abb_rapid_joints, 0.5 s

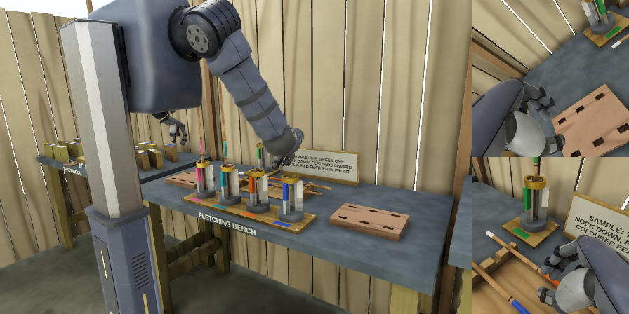R joints 28 11 -36 65 55 -43 -1, 579 -5 856, -15 47 -87, 92 38 5, 15, tips 15 32 124, 24 62 125, 6 62 125, -10 40 66, -21 39 59. L joints 21 92 -63 123 20 -35 77, 393 404 966, 1 1 -100, -100 -6 -1, 28, tips 15 -25 125, 24 -68 126, 6 -69 126, -10 -40 66, -22 -39 60. Torso joints 843. Base. Camera -421 -744 1221, 70 67 -24, 68 -73 -6
T_ROB_R: MoveAbsJ [28.4,11.3,-36.2,65.2,55.5,-43.4,-1.0], vmax, fine, tool0;
T_ROB_R: g_MoveTo 15.0;
T_ROB_R: Set_thumb [14.8,31.8,124.4];
T_ROB_R: Set_index [24.2,61.6,124.9];
T_ROB_R: Set_middle [6.2,62.0,125.3];
T_ROB_R: Set_ring [-9.6,40.4,65.9];
T_ROB_R: Set_little [-21.3,38.6,59.3];
T_ROB_L: MoveAbsJ [21.5,92.4,-62.6,123.4,20.0,-35.1,76.6], vmax, fine, tool0;
T_ROB_L: g_MoveTo 28.3;
T_ROB_L: Set_thumb [15.3,-25.0,124.7];
T_ROB_L: Set_index [23.5,-67.9,125.7];
T_ROB_L: Set_middle [6.5,-68.6,125.5];
T_ROB_L: Set_ring [-9.9,-40.2,65.8];
T_ROB_L: Set_little [-21.6,-39.1,59.5];
Set_torso [843.0];
Set_base [0.0,0.0,0.0];

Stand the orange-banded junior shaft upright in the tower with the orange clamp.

T_ROB_R: MoveAbsJ [26.7,5.9,-29.5,56.0,55.1,-31.4,6.3], vmax, fine, tool0;
T_ROB_R: g_MoveTo 15.2;
T_ROB_R: Set_thumb [15.1,31.3,124.1];
T_ROB_R: Set_index [24.2,61.4,124.9];
T_ROB_R: Set_middle [6.2,61.9,125.3];
T_ROB_R: Set_ring [-9.7,40.7,65.3];
T_ROB_R: Set_little [-21.1,38.6,59.4];
T_ROB_L: g_MoveTo 28.0;
T_ROB_L: Set_thumb [15.5,-25.0,124.8];
T_ROB_L: Set_index [23.5,-67.7,124.9];
T_ROB_L: Set_middle [6.5,-68.6,125.6];
T_ROB_L: Set_ring [-9.7,-40.2,65.6];
T_ROB_L: Set_little [-21.4,-39.1,59.6];
